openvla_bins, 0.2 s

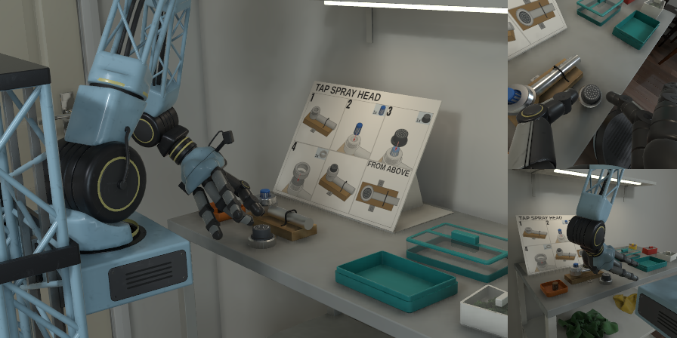R -9 91 1773, 73 67 -8, -29 20 -94, 49, tips 0 -37 176, 30 121 160, 0 35 178, -30 125 157. Camera 628, -5 -96 -27

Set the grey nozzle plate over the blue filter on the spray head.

132 136 129 128 128 128 83 128 128 128 128 128 128 128 128 128 128 128 128
